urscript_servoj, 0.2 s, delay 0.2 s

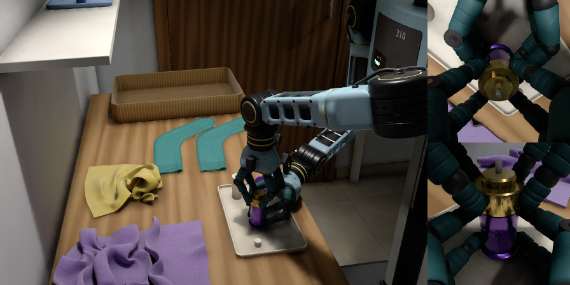R joints -5 -1 -42 92 -15 -9 102, 460 131 817, 75 63 -18, 64 -76 0, 31, tips 19 -24 130, 19 24 131, -19 24 131, -19 -24 131. L joints 97 36 -113 101 -88 71 -160, 464 134 862, 0 0 -100, -73 68 0, 22, tips 19 18 131, 19 -19 131, -19 -18 131, -19 17 131. Torso joints 679. Base. Camera 676 950 1466, -12 -87 -48, -99 15 -3
servoj([-0.0854, -0.0164, -0.7314, 1.5980, -0.2697, -0.1526, 1.7723]) # right
rq_move(184) # right
set_thumb([0.019, -0.024, 0.130]) # right
set_index([0.019, 0.024, 0.131]) # right
set_middle([-0.019, 0.024, 0.131]) # right
set_ring([-0.019, -0.024, 0.131]) # right
servoj([1.6868, 0.6307, -1.9658, 1.7575, -1.5396, 1.2351, -2.7908]) # left
rq_move(206) # left
set_thumb([0.019, 0.018, 0.131]) # left
set_index([0.019, -0.019, 0.131]) # left
set_middle([-0.019, -0.018, 0.131]) # left
set_ring([-0.019, 0.017, 0.131]) # left
set_torso([0.679])
set_base([0.000, 0.000, 0.0000])

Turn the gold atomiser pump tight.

servoj([-0.0837, -0.0150, -0.7329, 1.6018, -0.2687, -0.1561, 1.7724]) # right
rq_move(217) # right
set_thumb([0.019, -0.015, 0.128]) # right
set_index([0.019, 0.007, 0.126]) # right
set_middle([-0.019, 0.007, 0.126]) # right
set_ring([-0.019, -0.007, 0.126]) # right
servoj([1.7163, 0.6233, -1.9909, 1.7575, -1.5129, 1.2232, -2.5512]) # left
rq_move(173) # left
set_thumb([0.019, 0.027, 0.131]) # left
set_index([0.019, -0.028, 0.131]) # left
set_middle([-0.019, -0.027, 0.131]) # left
set_ring([-0.019, 0.027, 0.132]) # left
set_torso([0.677])
